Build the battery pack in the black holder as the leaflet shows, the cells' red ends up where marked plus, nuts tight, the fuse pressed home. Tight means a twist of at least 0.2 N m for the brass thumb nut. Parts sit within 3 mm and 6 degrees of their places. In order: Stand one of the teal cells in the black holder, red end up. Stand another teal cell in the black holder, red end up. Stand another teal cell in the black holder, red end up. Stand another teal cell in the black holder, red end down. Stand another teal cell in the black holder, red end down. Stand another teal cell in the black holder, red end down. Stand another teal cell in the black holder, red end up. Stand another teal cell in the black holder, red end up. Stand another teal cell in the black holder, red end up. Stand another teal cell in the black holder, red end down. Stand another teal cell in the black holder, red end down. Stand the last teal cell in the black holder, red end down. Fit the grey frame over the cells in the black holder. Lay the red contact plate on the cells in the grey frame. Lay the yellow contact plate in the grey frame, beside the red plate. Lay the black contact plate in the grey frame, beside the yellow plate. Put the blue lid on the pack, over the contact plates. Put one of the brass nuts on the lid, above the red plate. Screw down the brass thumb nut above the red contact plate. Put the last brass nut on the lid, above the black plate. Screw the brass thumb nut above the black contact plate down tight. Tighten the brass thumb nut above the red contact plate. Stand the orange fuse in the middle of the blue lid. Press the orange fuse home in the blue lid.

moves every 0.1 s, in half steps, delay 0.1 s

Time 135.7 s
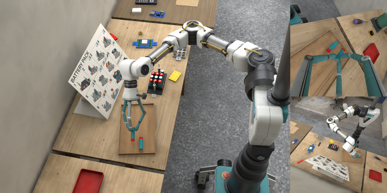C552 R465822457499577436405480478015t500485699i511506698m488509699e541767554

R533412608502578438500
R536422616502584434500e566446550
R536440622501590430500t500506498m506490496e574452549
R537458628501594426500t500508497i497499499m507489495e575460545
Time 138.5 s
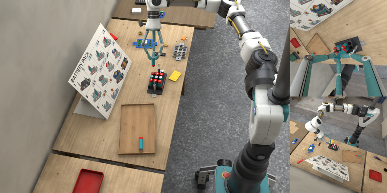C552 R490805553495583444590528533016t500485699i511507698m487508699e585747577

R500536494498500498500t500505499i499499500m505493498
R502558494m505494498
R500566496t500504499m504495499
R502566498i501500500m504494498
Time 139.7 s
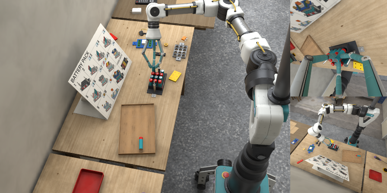C552 R490821553496582443590527533016t500485699i511506698m487508699e584751577

R502496496504500502500t500506498i497499499m506492497
R502498496506500502500t500504499i499499500m504495499
R502500496i501500500m504494498
R502504498t500505499i499499500m506493498
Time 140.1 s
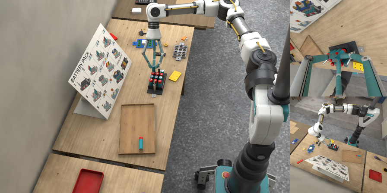C552 R490821553495584445590527534016t500485699i511506698m486508699e585751577

R502506498t500506498i496498499m508493497
R502506498t500504499i499500500m504495498
R502508498m505494498
R502510496t500505498i499499499m506493497
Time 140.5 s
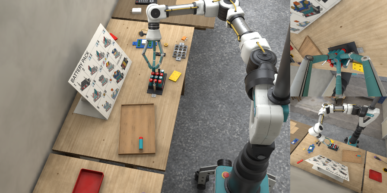C552 R490822553495584446590527534016t500485699i510506698m487508699e585751577

R502512496t500506498i498498499
R502512498
R502510498
R502510498
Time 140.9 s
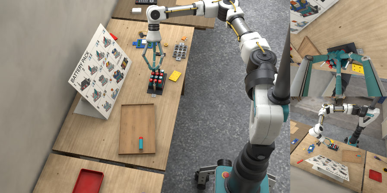C552 R490825553495584446590527534015t500485699i510506698m487508699e584752577

R502510498
R502510498
R502510498
R502508496
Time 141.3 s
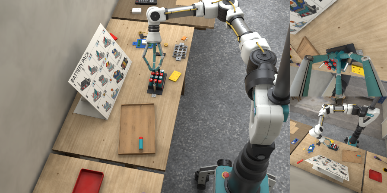C552 R490827553495584446590527534015t500485699i510506698m487508699e584752577

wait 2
R502498498
R502498498
Ri499499499m506492497
Rt500504499i499500500m505494498
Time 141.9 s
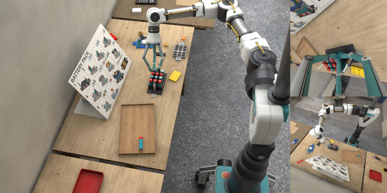C552 R490828553495584446590527534015t500485699i510506698m487508699e584753577

Rt500502499m502498499
R502492498500498502500t500499500i501500500m499500500
R502470502502496504500t500499500i501500500m499501500
R502446502505486508500
R499442480512462523500t500499500i501501500e498480500
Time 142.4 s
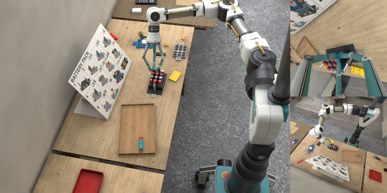C552 R490826553495584446589528535018t500484699i511506698m485509699e584753577

R495450454519432539500t500498500i503502500m498501500e500484500
R491464430525408550500t500497500i505503501
R490470418530394554500m498501500
R490472412530386554500i503502501
